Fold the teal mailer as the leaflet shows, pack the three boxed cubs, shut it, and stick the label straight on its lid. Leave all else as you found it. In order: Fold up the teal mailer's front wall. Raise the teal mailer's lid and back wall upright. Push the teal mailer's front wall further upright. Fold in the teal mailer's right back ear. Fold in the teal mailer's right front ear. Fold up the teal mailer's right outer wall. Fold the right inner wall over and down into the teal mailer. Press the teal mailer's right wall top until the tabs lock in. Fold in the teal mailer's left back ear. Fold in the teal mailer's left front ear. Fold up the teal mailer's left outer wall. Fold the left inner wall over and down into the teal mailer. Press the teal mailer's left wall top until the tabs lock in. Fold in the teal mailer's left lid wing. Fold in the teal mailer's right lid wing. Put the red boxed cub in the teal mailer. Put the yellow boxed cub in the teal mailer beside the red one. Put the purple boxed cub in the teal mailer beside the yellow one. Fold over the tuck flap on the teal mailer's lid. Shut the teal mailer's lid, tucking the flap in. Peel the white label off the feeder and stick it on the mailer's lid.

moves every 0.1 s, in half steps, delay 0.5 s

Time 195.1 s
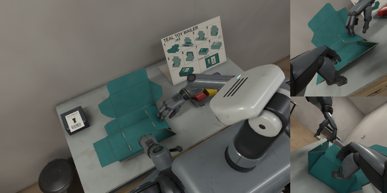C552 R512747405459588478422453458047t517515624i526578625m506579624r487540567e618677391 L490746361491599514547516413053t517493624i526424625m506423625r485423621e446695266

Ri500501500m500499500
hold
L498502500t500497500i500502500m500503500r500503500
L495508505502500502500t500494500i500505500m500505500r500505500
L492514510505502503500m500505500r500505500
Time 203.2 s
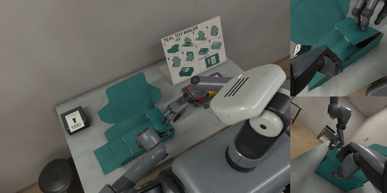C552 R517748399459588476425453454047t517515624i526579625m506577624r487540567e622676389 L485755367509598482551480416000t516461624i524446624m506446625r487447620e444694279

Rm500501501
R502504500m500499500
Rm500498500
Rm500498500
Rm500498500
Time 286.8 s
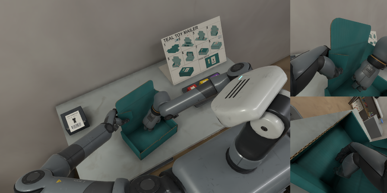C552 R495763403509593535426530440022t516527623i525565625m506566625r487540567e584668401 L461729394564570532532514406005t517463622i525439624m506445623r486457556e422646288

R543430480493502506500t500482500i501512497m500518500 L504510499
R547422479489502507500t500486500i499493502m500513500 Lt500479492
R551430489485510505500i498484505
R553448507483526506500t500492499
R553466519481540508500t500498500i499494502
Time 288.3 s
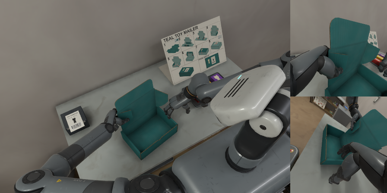C552 R530737405504600498400504497080t517498624i528595625m506595625r487540567e632648393 L461730394564570533533514407004t517463622i525439624m506445623r486457556e422646288

R494490546466514524500e501550494 Lt499480491m500510495
R490486558459516530500e487566499
R480484568456516532500e472572504
R467484573461514529500
R448488579474510520500
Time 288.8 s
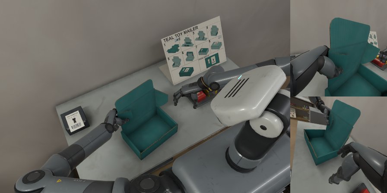C552 R537733416487596475405495530080t517498624i528595625m506595625r487540567e636644390 L461730394564570533533514407004t517463622i525439624m506445623r486457556e422646288

R429494586488506509500
R416498584e388524541
R416498580e379510537
R422500554
R435502512
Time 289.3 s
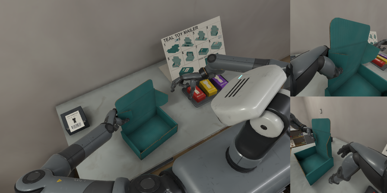C552 R530728433457573447414483547080t517498624i528595625m506595625r487540567e626664393 L461730394564570533533514407004t517463622i525439624m506446623r486457556e422646288

R447504481
R452504468 L503510497
R451504466
R449506466e492498502
R457504473 L500510500t498480492
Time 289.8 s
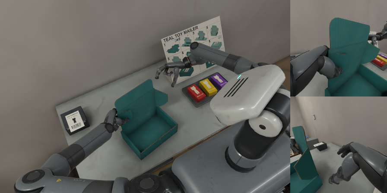C552 R511727451454569444415483549080t517498624i528595625m506595625r487540567e601669400 L461730395564570533533514407004t517463622i525439624m506446623r486457556e422646288

R477502487
L502510498
hold
hold
hold
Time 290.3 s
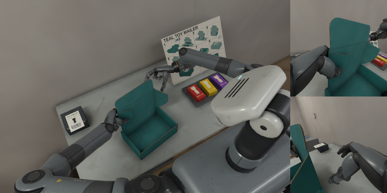C552 R496728442454570445415483549080t517498624i528595625m506595625r487540567e597669400 L461730395564570533533514407004t517463622i525439624m506446623r486457556e422646288

hold
R500502500
hold
hold
hold
R513500493t500503500i499494500m500495500
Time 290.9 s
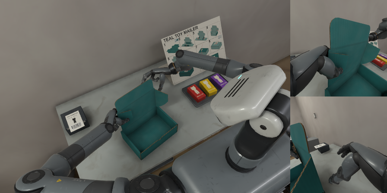C552 R494728442454570445415483550080t517498624i528595625m506595625r487540567e597669400 L461730395564570533533514407004t517463622i525439624m506446623r486457556e422646288

R527500484498502500500
R532502480t500503500i499494500m500495500
R528500477t500503500i499494500m500495500
R521500475t500503500i499495500m500495500
R518502469i499495500m500495500
R514504470t500503500i499495500m500495500
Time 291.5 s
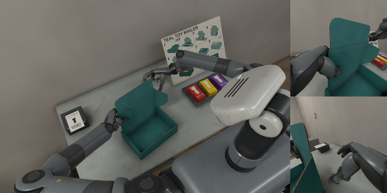C552 R496728440454570445415483550076t517500624i528592625m506592625r487540567e601669400 L461730395564569533533514407004t517463622i525439624m506446623r486457556e422646288

R511504469i500495500m500495500
R506502470t500503500i500495500m500495500e523490495
R501502469t500503500i500495500m500495500e516490498
R495502468t500503500i500495500m500495500e510492500 Lt497480491
R491502469t500503500i500495500m500495500e508496498
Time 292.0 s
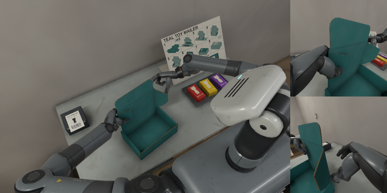C552 R502728433453570445415483551065t517504624i527584625m506585625r487540567e610668398 L461730395564570533533514407004t517463622i525439624m506446623r486457556e422646288

R486502474t500504500i500495500m500495500e502498500
R481502480i500501500m500495500e497498503
R477502481t501504500m500495500e493498504
R476502483500500502500t501505500m500495500e489498505
R475502487t501505500m500495500
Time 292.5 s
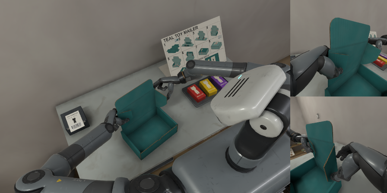C552 R504728424453570445415483550052t517508624i526576625m506577625r487540567e616666397 L461730394564570533533514407004t517463622i525439624m506446623r486457556e422646288

R474502494500500500500t501501500m500495500
R473502498m500495500
R471502500m500495500
R472502502m500495500
R475504506m500494500
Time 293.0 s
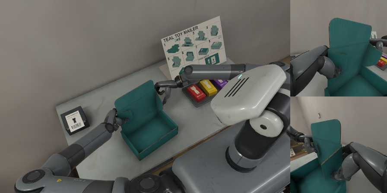C552 R499729418453569445415482550045t516511624i526576625m506569625r487540567e614665398 L461730395564570533533514407004t516463622i525439624m506446623r486457556e422646288

Rm500494500
R493502504m500494500
Rt500502500m500494500
Rm500494500
Rt500510499i500496499m500497498r500500499
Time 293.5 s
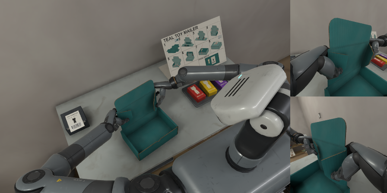C552 R493729418453569445415483550043t516510624i526576625m506562625r487540567e609666399 L461730395564570533533514407004t516462622i525439624m506446623r486457556e422646288

Rt501518498i499493499m500496496r500500497
Rt502524496i499490498m500494495
R498500500t502520497m500495497r500500497
Rt502518497i499491499m500492498r500500497
Rt500511498i499493500m500490498r500500497
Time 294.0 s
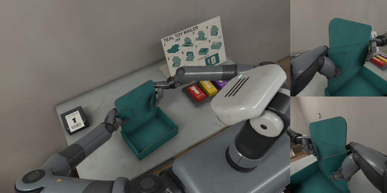C552 R491729418453569445415483550039t517510624i526576625m506552625r487540567e608667399 L461730395564570533533514407004t516462622i525439624m506445623r486457556e422646288

Rt500509498i499493500m500489497r500500497
R500500502t500508498r500500497
R500502500t500508498m500492496 L502510500
Rt500507498m500493496r500501497
Ri500501500
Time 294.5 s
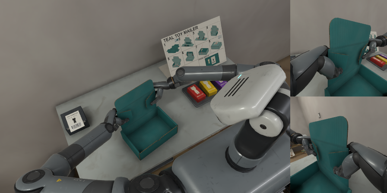C552 R491729418453569445415483550011t518530622i525565623m506548621r487540563e608667399 L461730395564570533533514407004t516463622i525439625m506445623r486457556e422646288

Rt500509498i500499500m500492496
Rt500512497i500498500m500491495r500501499
Rt500514496i500497499m500490494
Rt500517495i500496499m500488493r500501499
Rt500519494i500496498m500487492r500501499
hold
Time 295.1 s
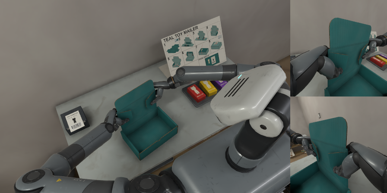C552 R491729418453569445415482550007t518529622i525559623m506546623r487541558e608667399 L461730394564570533533514407004t516463622i525439624m506446623r486457556e422646289

Rt501522493i500494498m500486491
Rt500516495i500496499m500489493 Lt498485495i500510497m500508496
Rt500505499i500499500m500496498 Lt499495499i500503499m500503499
Rt500499500i500501500m500501500 L502510498t500501500i500499500m500499500
Rt500499500i500502500 Lt500501500m500498500
Rt500498500i500503500m500502500 Lt499502500i500498500m500498500
Rt499498500i500503500m500503500 Lt499502500i500498500m500498500
R498500500t499495500i501507501m500508500r500499502 Lt500506500i501495500m500492501r500501502
Rt499489500i501515502m500521500r500499505 L500500500t500513500i501488499m500485500r500501505
Rt499482500i502520503m500529501r500500506 Lt501521500i502484499m500478500r500503506
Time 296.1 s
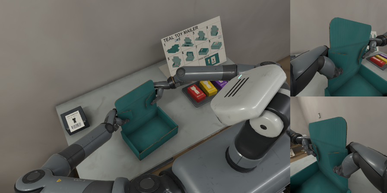C552 R491729418453569445415483550008t518528623i524556622m506547624r486543556e608667399 L461731394564570533533514407008t517465623i525437625m506444623r486457556e422646288

Rt499477499i502519502m500530500r500499505 Lt501527499i502480499m500480501r500502506
Rt500474498i502522501m500521501r500499505 Lt501530498i502483500m500482501r500500503
Rt500475497i502518500m500518500r500498504 Lt501529497i501484501m500483501r500500503
Rt501475493i502519499m500517500r500499504 Lt500511500i501492501m500486500r500500503
Rt501491498i501514498m500518499r500500503 Lt500499501i501494500m500491500r500500504
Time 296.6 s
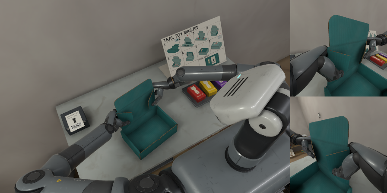C552 R491729418453569445415483550029t517519623i525568624m506561624r487542559e608667399 L461731394564570532532514406028t516475623i526428624m506433623r487459559e422647288

Rt500501501m500514500r500500504 Lt500494502i500498500r500500504
Rt500508504i500504499 Lt500495502r500499505
Rt500508503i500503500m500503500 Lt499496501
hold
Rt500504501 Lt499497501
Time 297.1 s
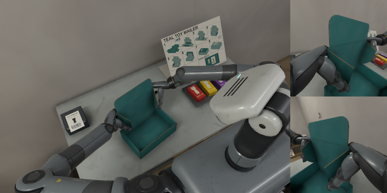C552 R491729418453569445415483550096t517479618i529601624m506599625r487540565e608667399 L461731394564570532533514406089t517509622i528404625m506404625r487460565e422647288

hold
R502500500
R512498506 L493498489
R525496509r500500499 L485498479t501499500r500500499
R531496509t500499500r500500498 L480498476t501501499r500500498
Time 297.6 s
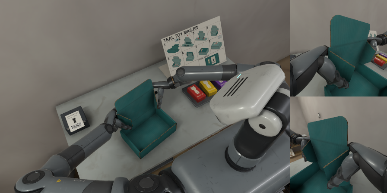C552 R491729418453569445415483550096t517488622i529606624m506607625r487540568e608667399 L461731394564570532533514406085t516504624i528402625m506403625r487459569e422647288

R531498509t500498500 L480496474r500500497
R532496513 L471494470
R539496518 L463494465t500501500e509536430
R552492531 L449494456500502502500e515542421
R567492544500502498500e531488493 L438494450503504505500e518538426
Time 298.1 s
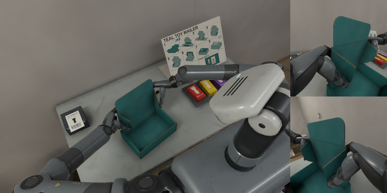C552 R494729420453569445415483550096t517489622i529605624m506607624r487540568e610667399 L459731391564570532532514406084t517502624i528402625m506403625r487459569e422647285

R579492552506508490500e540466495 L437502459505514513500
R588496552512516481500e550444493 L442514472508524525500
R596502552518526469500e552416494 L447526485510534535500
R598506554522532462500e540398497 L451530493511538541500
R581504543519528467500 L462528496508534537500
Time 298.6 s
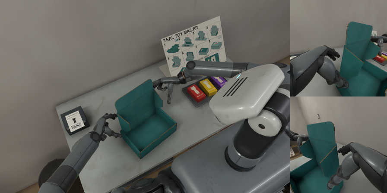C552 R506727426453570445415483551096t517487622i529605624m506607624r487540567e617666396 L448729381563571532531514406085t517504624i528402625m506403625r487459567e423655269

R560500532515522476500 L470522494507526529500
R551502527514520478500 L474518495505522523500
R551504527514518478500 L474518495505522523500
R560508532515522476500 L473522498509526529500
R572514539518528471500 L471530498510532535500
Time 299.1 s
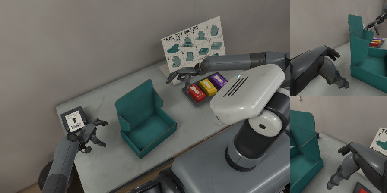C552 R533728441465588468426495567096t517487622i529605624m506607624r487540567e630644394 L432736375547586521495527404085t517504624i528402625m506403625r487459567e427666264

R563528535517524474500 L490532512509536529500
R543550525513516483500 L516532533504536520500
R522570516506508490500 L540536550502534510500
R508582508 L555534563501534504500e517528586
R500560502 L565528563500528502500e518522582
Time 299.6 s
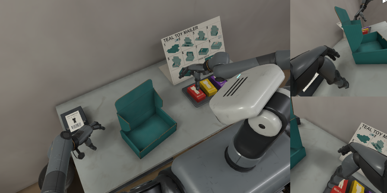C552 R550730450482597487442500581096t517487622i529605624m506607624r487540567e636640390 L424743373528594519465528411085t517504624i528402625m506403625r487459567e429671268

R500526498 L571518560500520502500e519518567
L573514553500512500500e521514555
L573510549500508500500
L571510550500508500500
L570510548500508500500
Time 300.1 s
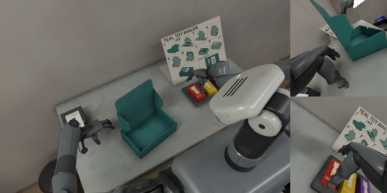C552 R556746454490599493448501585096t517487622i529605624m506607624r487540567e635650390 L433751385524596514438526426085t517504624i528402625m506403625r487459567e432678284

L563510535
L553508517
L533504503
hold
hold
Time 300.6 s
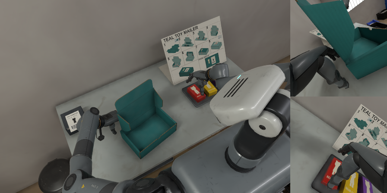C552 R556747454489599493448500585096t517487622i529605624m506607624r487540567e635653390 L453755400526596511429526434085t517504624i528402625m506403625r487459567e438682300

hold
hold
hold
L502500498
R502498500 L503498495
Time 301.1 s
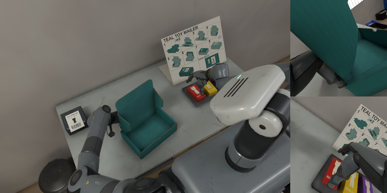C552 R556747454489599493448500585096t517487622i529605624m506607624r487540567e635653390 L462757403525596510429526435085t517504624i528402625m506403625r487459567e441684303

R502498500 L503496495500502500500
hold
hold
hold
Rt500499500i500503499 L500500500
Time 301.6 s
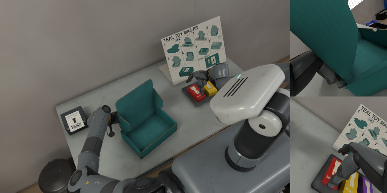C552 R556747454489599493448500585096t517487622i529605624m506607624r487540567e635653390 L462757403525596510429526435085t517504624i528402625m506403625r487459567e441684303

Rt500494498i501509496m500504498r500500504
Rt500486493i502517491m500511494r500508525
Rt500481489i502521486m500517489r497543546
Rt500482487i502518486m500516488r493580535
Rr493582511
Rt500494494i501505494m500508493r495552491
hold
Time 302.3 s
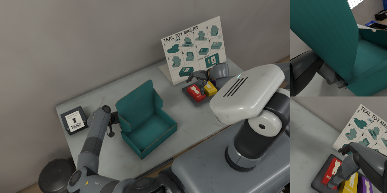C552 R557747454489599493448500585096t517486621i529607623m506608624r487540568e635652390 L463756402525596510428526435085t517504624i528403625m506403625r487459567e441684303

Rr499506496
R500506500t500505503i499494505m500494505r501495505
R504520499t500508508i499488510m500488510r501490509
R506532501t500512510i499488510m500488510r501488509
R504534501t500510508i500496503m500497502r501494505
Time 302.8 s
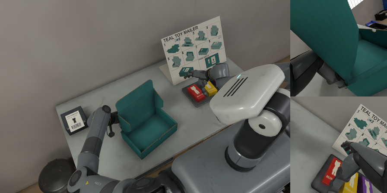C552 R557747454489599493448500585096t517464607i532629607m506629609r480627606e635652390 L463756402525596510428526435085t517504624i528403625m506403625r487459567e440684303

R502532502t500509505i500495502m500498500r501495503
R502530502t500500499i500496502m500497502r500497502
R502528500t500499499
R502528498
R500526500
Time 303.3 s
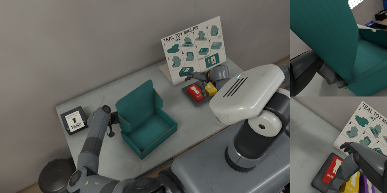C552 R557752454489599493448500585096t517473615i530619616m506619617r481619613e634656390 L463756402525596510428526435085t517504624i528403625m506403625r487459567e440684303

R500524500t500502500
R500520500500502500500t500506503i500496502m500497501
Rt500501500i500501500m500499500
Rt500503501i500499500m500498500
Rt500508503i500497501m500497501
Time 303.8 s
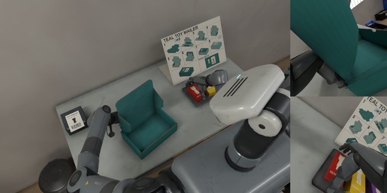C552 R558759454489599493448500585096t517476617i530615618m506617619r481616616e632662389 L463756402525596510428526435085t517504624i528403625m506403625r487459567e441684303

Rt500498499i500501500m500501500
Rt500501501i500499502m500497503r500496503
Rt500502502i500498502
Ri499494504m500496503r500496503
Rt500506503i499493504m500495503r501495503
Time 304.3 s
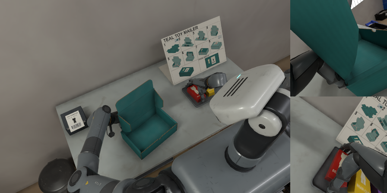C552 R558763454489599493448500586096t517480618i530613619m506614620r481616616e631665389 L463756402525596510428526435085t517504624i528403625m506403625r487459567e440684303

Rt500503501i500498501m500494502r501494503
Rm500494501r501494502
Rm500494500r501494501
Rm500495500r500495500
R502504498500500500500t500504502i500496502m500499500r500495500
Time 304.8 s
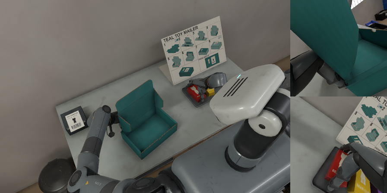C552 R558763454489599493448500586096t517482620i530612621m506611623r482612619e631665389 L463756402525596510428526435085t517504624i528403625m506403625r487459567e440684303

Rt500509503i499493503r500501500
Rt500514504i499492503m500499500r500499500
Rt500513504i500494502r500499500
Rr500499500
Rt501512505
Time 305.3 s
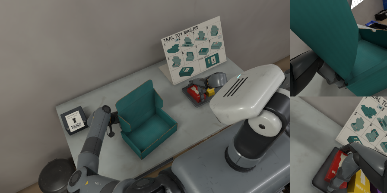C552 R558763455489599493448500586096t517481620i530611621m506604624r482604621e631665389 L463756402525596510428526435085t517504624i528403625m506403625r487459567e441684303

R498504502m500497501r500497501
hold
hold
Rt500505502i500497501m500499500r500499500
Rt500499500i500501500m500500499r500501500
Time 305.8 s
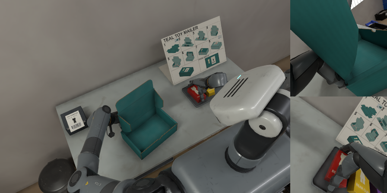C552 R558763454489599493449501586096t517481619i529610622m506605624r482605620e631665389 L463756402525596510428526435085t517504624i528403625m506403625r487459567e441684303

Rt500498499i500501499m500501500
Rt500499498i500502499m500502500r500502500
Rt500499497i500504498m500503500r500503500
Rt500500498i500503498m500504499r500504499
Ri500503497
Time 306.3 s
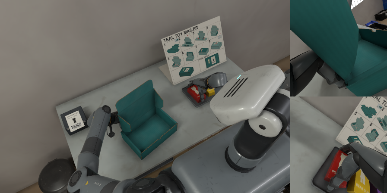C552 R558763454489599493448500586096t517480619i530611622m506605624r482605621e631665389 L463756402525596510428526435085t517504624i528403625m506403625r487459567e441684303

Rt501504501i500503497
Rt501505502i500503496
R500504500i500504495
Rt501506503i500502497
Rt500506503i500500501
R498502502
